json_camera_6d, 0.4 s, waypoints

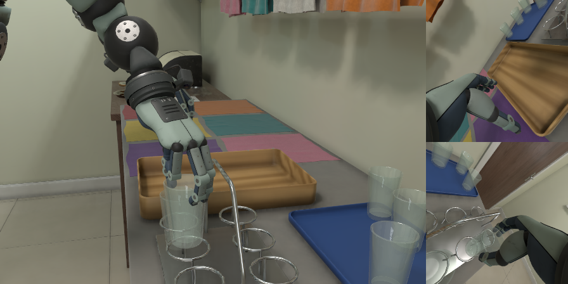R -36 59 516, 1 96 29, 62 22 -75, 48, tips 14 7 105, 20 68 105, 5 67 105, -8 37 47. L -100 -51 862, 0 96 29, -100 2 -6, 81, tips 13 10 103, 18 -89 104, 3 -89 105, -11 -90 102. Base. Camera 342, 0 -96 -29
{"right": {"position": [-0.036, 0.059, 0.516], "rotation": [0.781, -0.184, 0.597, 0.625, 0.222, -0.749], "gripper": 0.048, "thumb": [0.014, 0.007, 0.105], "index": [0.020, 0.068, 0.105], "middle": [0.005, 0.067, 0.105], "ring": [-0.008, 0.037, 0.047]}, "left": {"position": [-0.100, -0.051, 0.862], "rotation": [0.064, 0.293, -0.954, -0.998, 0.019, -0.061], "gripper": 0.081, "thumb": [0.013, 0.010, 0.103], "index": [0.018, -0.089, 0.104], "middle": [0.003, -0.089, 0.105], "ring": [-0.011, -0.090, 0.102]}, "base": [0.000, 0.000, 0.000]}

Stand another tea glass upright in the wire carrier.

{"right": {"position": [-0.036, 0.061, 0.517], "rotation": [0.781, -0.186, 0.596, 0.625, 0.222, -0.749], "gripper": 0.033, "thumb": [0.015, 0.023, 0.104], "index": [0.019, 0.060, 0.104], "middle": [0.005, 0.060, 0.104], "ring": [-0.008, 0.036, 0.047]}, "left": {"position": [-0.100, -0.051, 0.863], "rotation": [0.064, 0.292, -0.954, -0.998, 0.018, -0.061], "gripper": 0.081, "thumb": [0.013, 0.010, 0.103], "index": [0.018, -0.089, 0.104], "middle": [0.003, -0.089, 0.105], "ring": [-0.011, -0.090, 0.102]}, "base": [0.000, 0.000, 0.000]}
